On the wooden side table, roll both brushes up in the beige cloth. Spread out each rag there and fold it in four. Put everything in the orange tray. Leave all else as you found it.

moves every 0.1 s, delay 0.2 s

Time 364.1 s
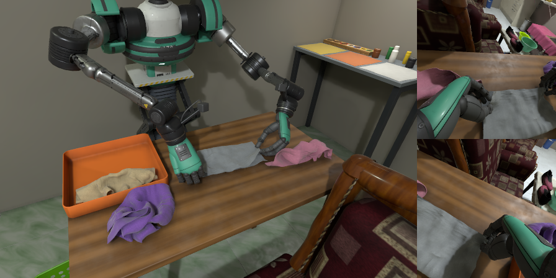C535 R489634397512589545542537417005t515538624i521559625m504557625r488556621l472558609e401553431 L542630422426566490457466584010t515465624i521440625m504440625r487440622l472438609e550598531

R501497490498500499500t500495500i500504500m500505500r500505500l500506500 L509497498499500500500t500501500i500499500m500499500r500499500l500499500
R501496487497500498500t500495500i500505500m500505500r500505500l500506500 L513495500498500499500t500505500i500495500m500495500r500495500l500495500
R501495487496500498500r500503500 L516493501497500498500t500501500i500499500m500499500r500499500l500499500
R500492490495499498500t500494500i500505500m500505500r500505500l500505500 L515491504497500497500t500504500i500497500m500496500r500496500l500496500
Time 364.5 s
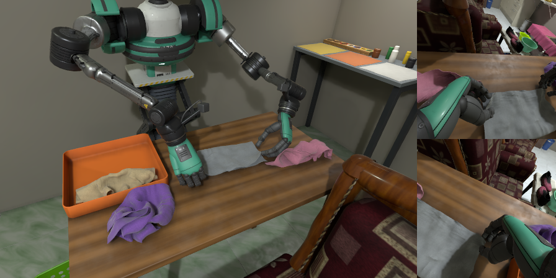C535 R489633393512589544542535416019t515530624i521564625m504564625r488564621l472566609e402553431 L544630421426566489457466584021t515471624i521435626m504435625r487435622l472433609e551597530

R499488495495498499500t500498500i500501500m500502500r500502500l500501500 L512489506497500497500t500501500i501500500m500499500r500499500l500499500
R498484500494495499500t500495500i500504500m500505500r500505500l500505500e492487500 L510486508497501495500t500502500i500498500m500498500r500498500l500497500
R499481503493493499500t500499500i500501500m500501500r500501500l500501500 L508482509497502492500i500499500l501500500
R498479503492492500500t500495500i500504500m500504500r500504500l500505500 L507480511497502490500t500502500i500498500m500498500r500498500l500498500
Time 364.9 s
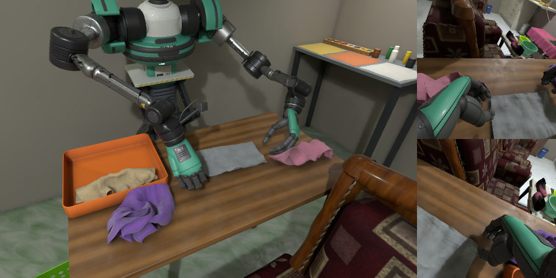C535 R489630390513592538545529415028t515526624i521568625m504568625r488569621l472570609e400551431 L550626423429569486456471585027t515474624i521432626m504432625r487431622l472430609e553595533

R499477503492491500500t500498500i500501500m500501500r500501500l500501500 L505479511497502490500t500501500i500499500m500499500r500499500l501500500
R498478503492491500500t500496500i500504500m500504500r500504500l500504500 L504481510497501491500t500502500i500498500m500499500r500499500l500498500
R499481503493492500500 L503484509498501491500i500499500
R499487502495495500500 L501489506499501494500
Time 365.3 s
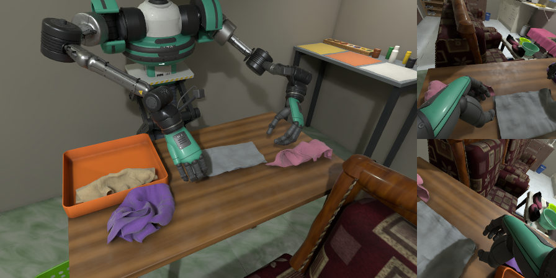C535 R489621391510595529555519419035t515522624i521571625m504572625r488572622l472574609e395546432 L553618427438577485455481587030t515476624i521431626m504430625r487430622l473428609e556593538

R500493501 L500494503
hold
hold
L500500500
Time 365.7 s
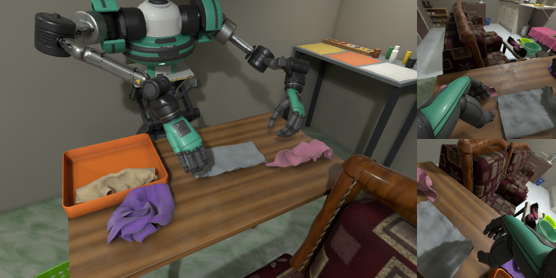C535 R488617391508597523560514421039t514520624i521574625m504574625r488575622l472577609e394544432 L554615429444581484455486588032t515477624i521430626m504430625r487430622l472427609e558592540

R501500501500499500500t501499500i500501500m500501500r500501500l501501500
R504500504499495500500
R507500507498491500500t500498500i500502500m500502500r500501500l500502500
R509500510498487501500r500501500
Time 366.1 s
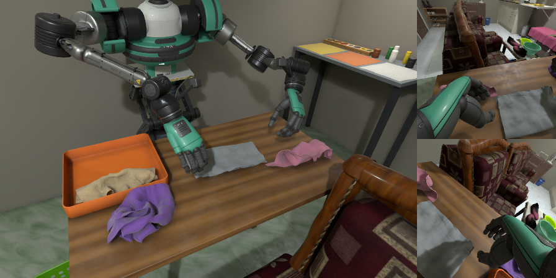C535 R489617392508597523562514422041t515519624i521575625m504575625r488576622l473577609e394544432 L554615429443581484455486588032t515477624i521430626m504430625r487430622l472427609e558592540

R510500511497486501500t500498500r500502500l500502500e505501500
R511499512497485500500e505500500
R511499512497484499500t500498500i500501500m500501500r500502500l500502500
R512500513497482499500l500501500
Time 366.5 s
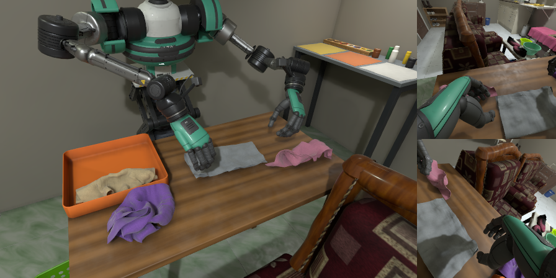C535 R493617396503598521575511435044t515518624i521576625m504576625r488577622l473579609e396545432 L554615429443581484455486588032t515477624i521430626m504430625r487430622l472427609e558592540

R513500513496482499500t500498500i500502500m500502500l500501500
R513500514496482499500r500501500l500501500
R512499514497482499500t500498500i500502500m500502500r500502500l500502500
R512499514497482499500
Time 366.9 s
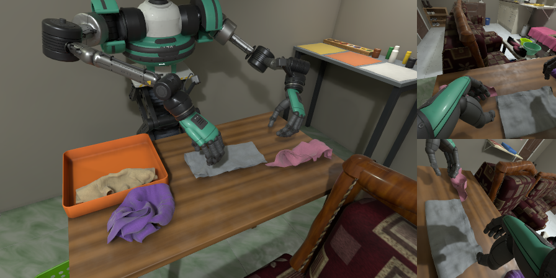C535 R498617401500599516589508455047t515516624i521578625m504578625r488578621l472581609e399548431 L554615429443581484455486588032t515477624i521430626m504430625r487430622l472427609e558592540

R512500514497482499500t500498500i500502500m500502500r500502500l500502500
R511500513497483499500l500501500
R511500512497483499500l500501500e508505501
R511501512497483498500e509505501
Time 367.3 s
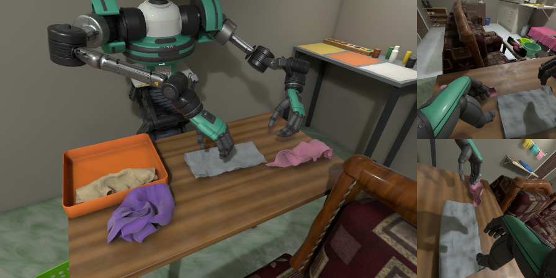C535 R503617406498599511598505479051t515514624i521580625m504580625r487581621l472583609e402551431 L554615429443581484455486588032t515477624i521430626m504430625r487430622l472427609e558592540

R511503513497483498500t500499500i500501500r500501500
R510505513497483498500
R510506514497482498500m500501500l500501500
R510508513497482498500
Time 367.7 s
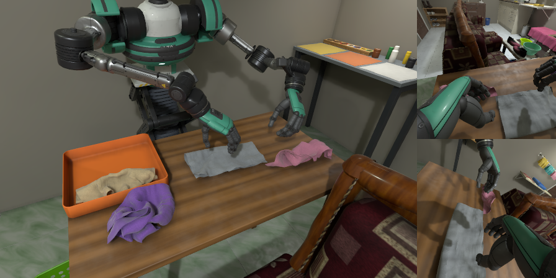C535 R507618411498600506600502502053t515513624i521581625m504581625r487581621l472583609e406554432 L554615429443581484455486588032t515477624i521430626m504430625r487430622l472427609e557592540

R510509513497483498500t500499500i500501500r500501500
R509511511498485498500
R507511510498487498500t500499500m500501500l500501500
R505512507499491499500
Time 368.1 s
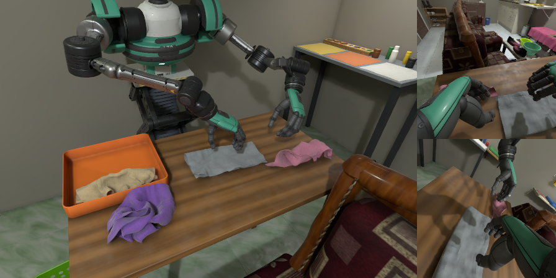C535 R511622416500600502597499526054t515512624i521581625m504581625r487582621l472584609e410559433 L554615429443581484455486588032t515477624i521430626m504430625r487430622l472427609e557592540

R504512505499494499500
R502513502
R501515501
R500515500e503505501
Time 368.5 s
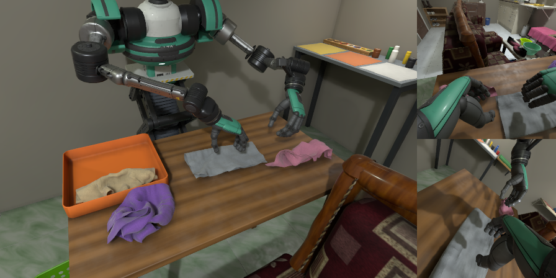C535 R513626418501600501594498535055t515512624i521582625m504582625r487582621l472585609e413562433 L554615429443581484455486588032t515477624i521430626m504430625r487430622l472427609e557592540

R500513500e503503501
hold
hold
hold
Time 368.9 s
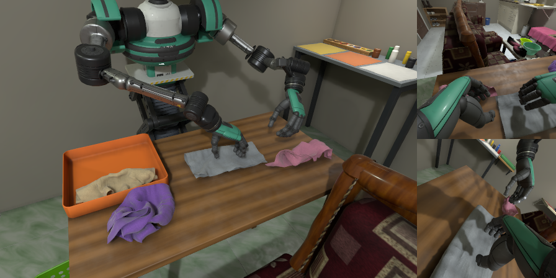C535 R513632418501600501594498535055t515512624i521582625m504582625r487582621l472585609e414565434 L554615429443581484455486588032t515477624i521430626m504430625r487430622l472427609e558592540

R499503501
R499506501
R499508502
R499506501
R499503501
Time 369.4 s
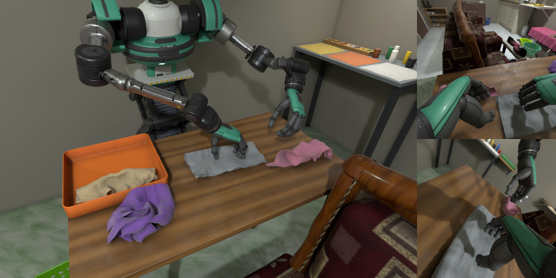C535 R513633418501600501594498535055t515512624i521582625m504582625r487582621l472585609e414566434 L554615429443581484455486588032t515477624i521430626m504430625r487430622l472427609e557592540

hold
hold
R500500500
hold
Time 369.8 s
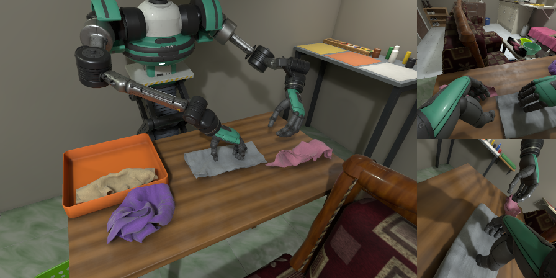C535 R513635418501600501594498535055t515512624i521582625m504582625r487582621l472585609e414567434 L554615429443581484455486588032t515477624i521430626m504430625r487430622l472427609e557592540

hold
R500501501
R500502501
R500503500
R500503500
R500503500
R500503501
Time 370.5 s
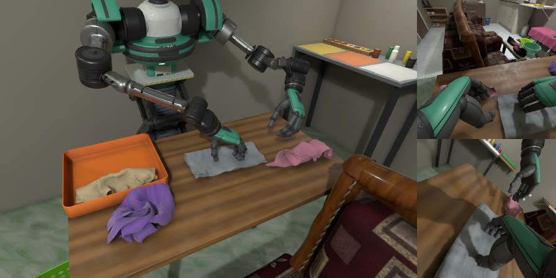C535 R513636418501600501594498535055t515512624i521582625m504582625r487582621l472585609e414567435 L554615429443581484455486588032t515477624i521430626m504430625r487430622l472427609e557592540

R500503500
Rt500503500i500499500r500496500l500495500
Rt501508500i500496500m501498500r500494500l500493500
Rt501512500i499494500m500497500
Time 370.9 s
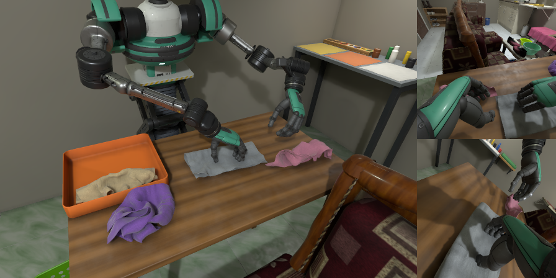C535 R513637418502600501594498535055t515512624i521582625m504582625r487582621l472585609e414568435 L554615429443581484455486588032t515477624i521430626m504430625r487430622l472427609e557592540

Rt501513499i499494500
Rt501511499i500494500m500496500r500497500l500497500
Rm500496500r500496500l500496500
R499503501t500505500i500495500m500495500r500495500l501495500
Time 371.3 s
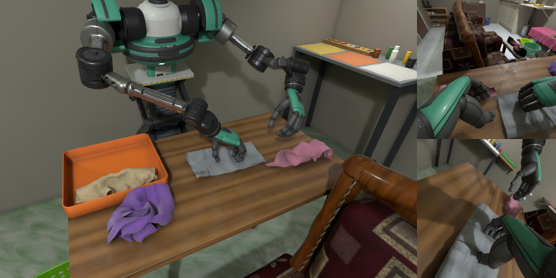C535 R513637418501600500594499535041t515521624i521576625m504579625r487577621l472578609e415568435 L554615429443581484455486588032t515477624i521430626m504430625r487430622l472427609e557592540

Rt500502500i500497500r500496500l501496500
Rt500502500i500496500m500497500r500496500l500496500
Rt500501500m500498500r500497500l500497500
Rt500504500i500496500m500497500r500497500l500497500
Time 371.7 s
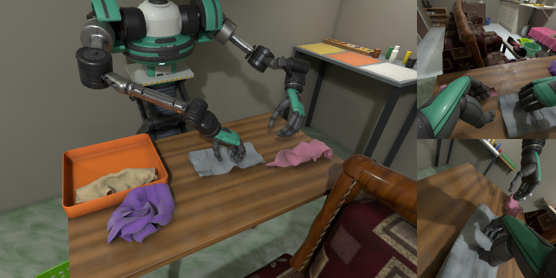C535 R513637418502600501594498535032t515526623i521572625m504574625r487571621l473573609e414568435 L554615429443581484455486588032t515477624i521430626m504430625r487430622l472427609e557592540

Rt500503500
Rt500507499i500495499m500497500r500498500l500498500
Rm500497500r500497500l500498500
Rt501507499i500495499m500496500l500497500
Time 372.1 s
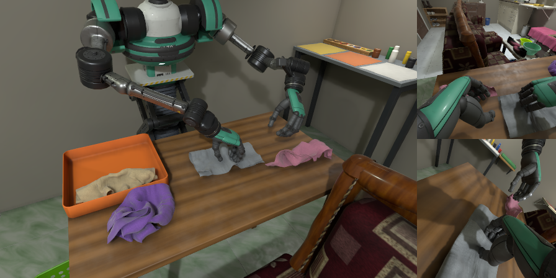C535 R513637418502600501594498535027t515528623i521569625m504572625r487568621l473570609e414568435 L554615429443581484455486588032t515477624i521430626m504430625r487430622l472427609e557592540

Rt501505499r500498500
Rt501505499i500496500m500497500r500498500l500498500
Rt500504499i500497500m500497500r500497500l500498500
Ri500497500l500498500
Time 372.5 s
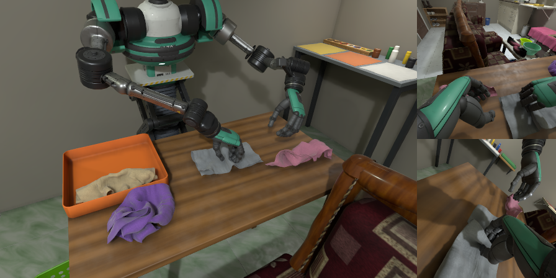C535 R513637419502600501594498535016t516535622i521565624m504567625r487565621l472567609e414568435 L554615429443581484455486588032t515477624i521430626m504430625r487430622l472427609e557592540

Rt500501500r500498500l500497500
Rt500498501i500499500r500498500
Rt500497501r500498500l500498500
Rt499496501i500501500
Ri500501501l500499500
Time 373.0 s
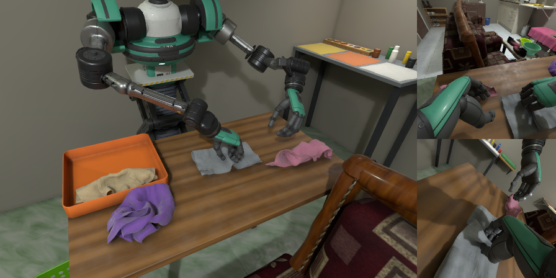C535 R513637419502600501594498535012t516537622i521562624m504565624r488561621l472563609e414568435 L554615429443581484455486588032t515477624i521430626m504430625r487430622l472427609e557592540

Rt499496502i500502501
hold
R499503500t500497501r500499500
Ri500501500l500499500
hold
Rm500499501r500501500l500501500
Rt500498501i500499501m500497501r500503500l500503500
R499502500t500499500i500501500m500501500r500501500l500501500
Rt500505499i500498499m500499499r500499500l500499500
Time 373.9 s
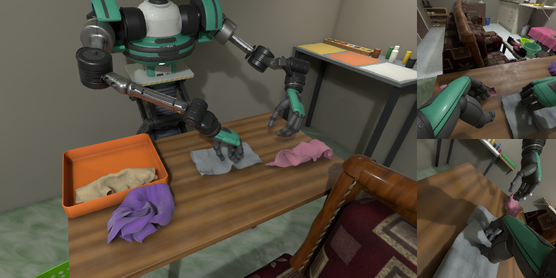C535 R513637419502600501594498535014t515534623i521562625m504564625r488561621l472563609e414568435 L554615429443581484455486588032t515477624i521430626m504430625r487430622l472427609e557592540

R499501500t501510498i500495499m500498499r500497500l500497500
R499500500i500495499
hold
Rt500504499i500497499m500498500r500498500l500499500
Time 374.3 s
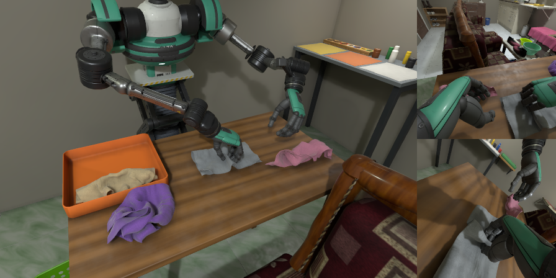C535 R513637419502600501594498535006t516540622i521560624m504562624r488559621l472561609e414568435 L554615429443581484455486588032t515477624i521430626m504430625r487430622l472427609e557592540

Rt500504499
Ri500497500l500499500
Rr500499500l500499500
Rt500505498i500496499m500498500r500499500l501498500
Ri500496499r500498500
hold
Rl500499500
Ri500496499
hold
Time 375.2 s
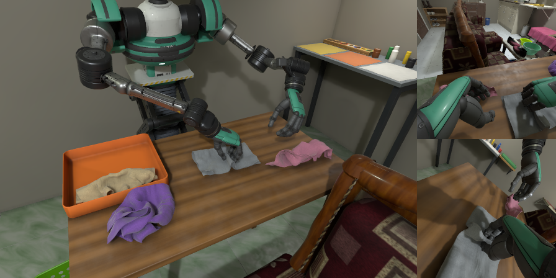C535 R513637419502600501594498535003t516541622i521558625m504560625r487556622l473557609e414568435 L554615429443581484455486588032t515477624i521430626m504430625r487430622l472427609e557592540

hold
R499493500t500506498
R499484500
R499476500m500499500
R499473500i499496499
R499473500r500499500
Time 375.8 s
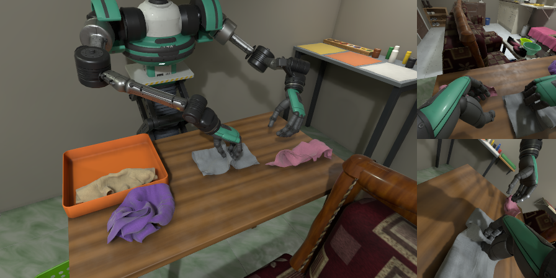C535 R512632418501600501594498535002t516542622i521558625m504559625r487556622l473557609e413565434 L554615429443581484455486588032t515477624i521430626m504430625r487430622l472427609e557592540

R498474500m500499499
R496476500i500495498e494486497
R494477501e492486497
R491478502501499500500e487488498
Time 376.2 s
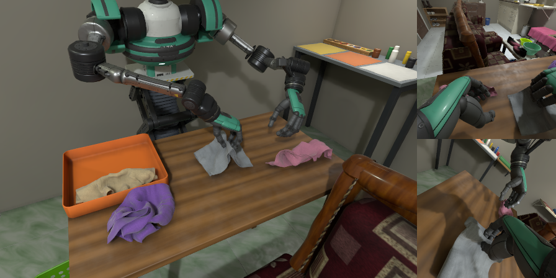C535 R511621418502600501594498535002t516541622i521558625m504559624r487556622l473557609e410560433 L554615429443581484455486588032t515477624i521430626m504430625r487430622l472427609e557592540

R487478502501499499500
R484478503501498499500
R482479503
R481480504500498499500
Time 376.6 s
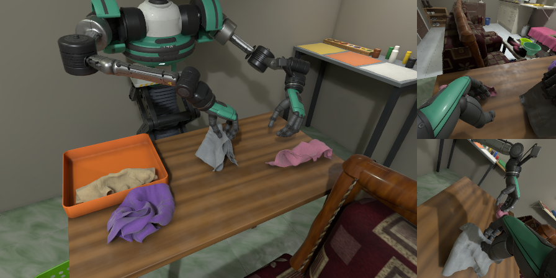C535 R508614419502600501593497536002t516541622i521558625m504559624r487556622l473557609e407557432 L554615429443581484455486588032t515477624i521430626m504430625r487430622l472427609e558592540

R481481504501498499500
R481483504501498499500
R482485504501498500500
R484488503501498500500
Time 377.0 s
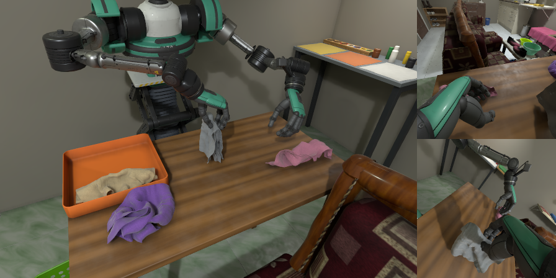C535 R499605421504600502592496539002t516541622i521558625m504559624r487556622l473557609e396554431 L554615429443581484455486588032t515477624i521430626m504430625r487430622l472427609e558592540

R487490503
R492495502500499500500
Re497496500
hold
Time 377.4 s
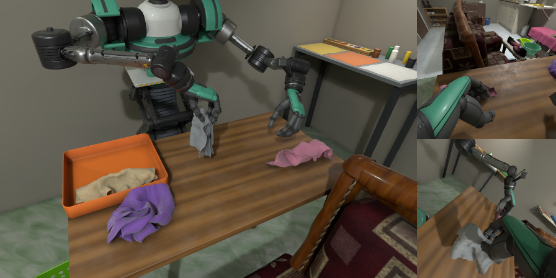C535 R494601422504600502591495540002t516541622i521558625m504559624r487556622l473557609e391553432 L554615429443581484455486588032t515477624i521430626m504430625r487430622l472427609e558592540

hold
R500499500
hold
hold
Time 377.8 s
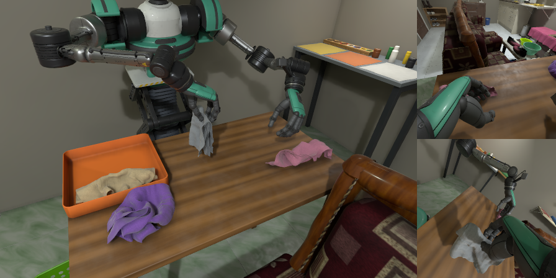C535 R494601422504600502591495541002t516541622i521558625m504559624r487556622l473557609e391552432 L554615429443581484455486588032t515477624i521430626m504430625r487430622l472427609e558592540

hold
hold
hold
hold
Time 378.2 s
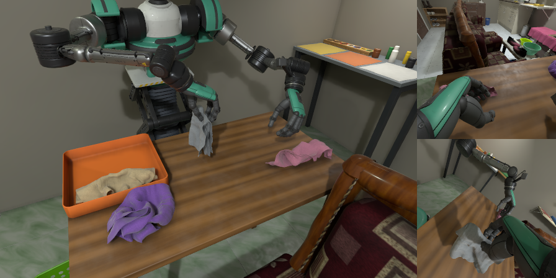C535 R494601422504600502591495541002t516541622i521558625m504559624r487556622l473557609e391552432 L554615429443581484455486588032t515477624i521430626m504430625r487430622l472427609e558592540

hold
hold
hold
hold
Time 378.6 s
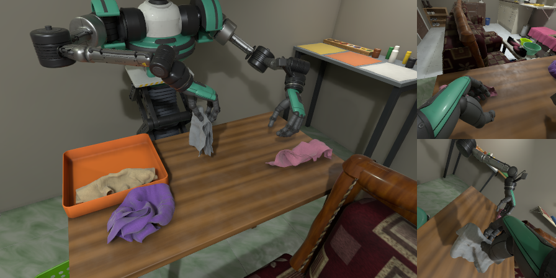C535 R494601422504600502591495541002t516541622i521558625m504559624r487556622l473557609e391552432 L554615429443581484455486588032t515477624i521430626m504430625r487430622l472427609e558592540

hold
hold
R493500503500500499500
R485501506
R478502508501500499500
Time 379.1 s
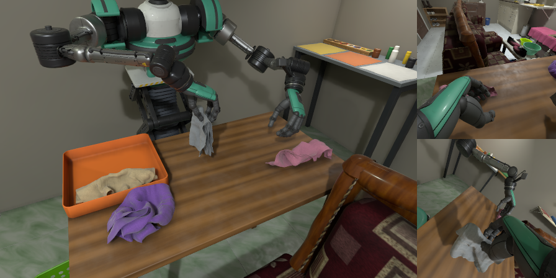C535 R494601422504600502591495541002t516541622i521558625m504559624r487556622l473557609e390552432 L554615429443581484455486588032t515477624i521430626m504430625r487430622l472427609e558592540

R475502509501500499500
R473503509501499499500
R471504508501499498500
R470505507501499498500
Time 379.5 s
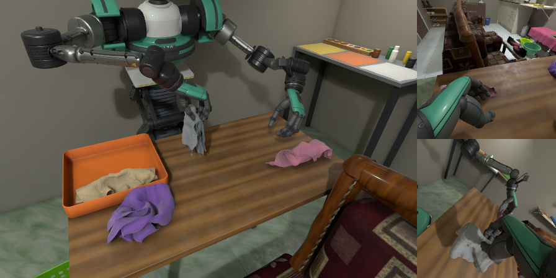C535 R485602425506600503591493541002t516541622i521558625m504559624r487556622l473557609e379553434 L554615429443581484455486588032t515477624i521430626m504430625r487430622l472427609e558592540

R470505507501500498500e470501512
R471504506501500498500e471500513
R471504504502500497500e472501514
R472506502502499497500
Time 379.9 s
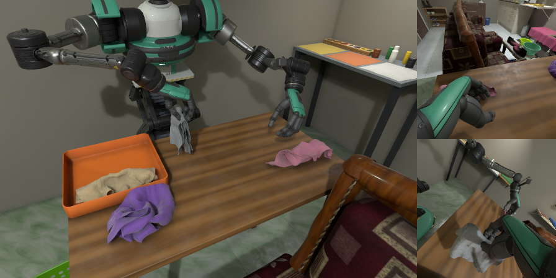C535 R473604428509600504591490541002t516541622i521558625m504559624r487556622l473557609e367554439 L554615429443581484455486588032t515477624i521430626m504430625r487430622l472427609e558592540

R475506499502499497500
R477505498502500497500
R478505496502500497500
R479506495502500496500
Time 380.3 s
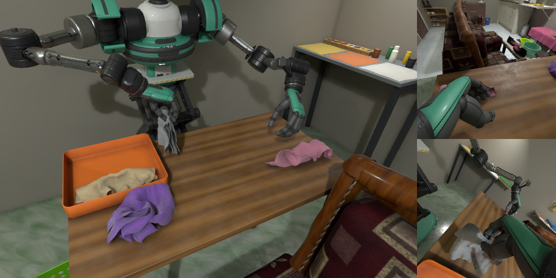C535 R463606428514599506590485542002t516541622i521558625m504559624r487556622l473557609e357556444 L554615429443581484455486588032t515477624i521430626m504430625r487430622l472427609e558592540

R479507494503500495500
R479507494503500494500
R479507494503500494500
R480508493503500494500
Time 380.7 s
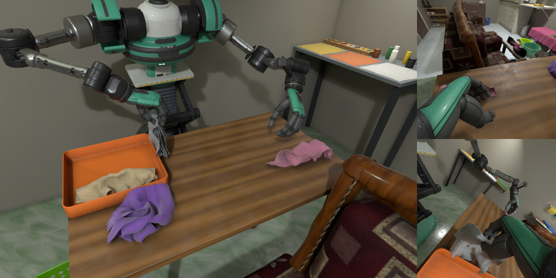C535 R454608426520598509589478541002t516541622i521558625m504559624r487556622l473557609e351557450 L554615429443581484455486588032t515477624i521430626m504430625r487430622l472427609e558592540

R481509493503500494500
R482510493503500494500
R483511493503499494500
R484512493503499494500
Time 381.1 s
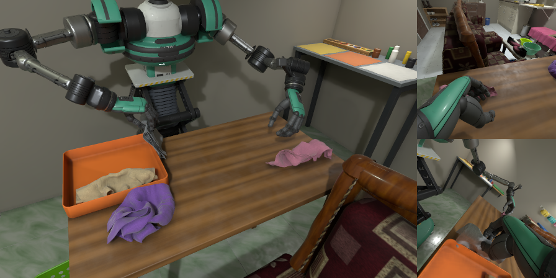C535 R446612424529595513586469539002t516541622i521558625m504559624r487556622l473557609e347558454 L554615429443581484455486588032t515477624i521430626m504430625r487430622l472427609e558592540

R484513492503500494500
R484514493503500494500
R484515493503500494500
R484514493503500495500
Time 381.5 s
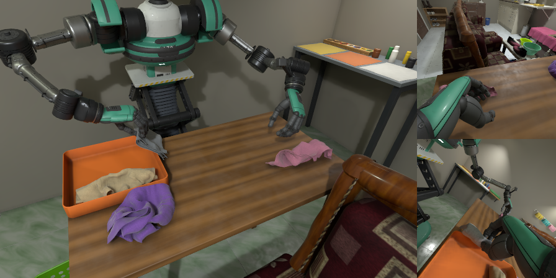C535 R440617421537591517583459538002t516541622i521558625m504559624r487556622l473557609e346559455 L554615429443581484455486588032t515477624i521430626m504430625r487430622l472427609e558592540

R484514492502500496500
R484513492
R483513492501500498500
R482512492501500498500
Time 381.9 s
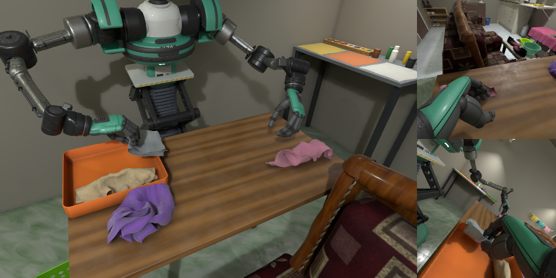C535 R434622418543588520580452537002t516541622i521558625m504559624r487556622l473557609e346561455 L554615429443581484455486588032t515477624i521430626m504430625r487430622l472427609e558592540

R481513492
R481511491501500499500e503500497
R480509491
R480506490500500500500
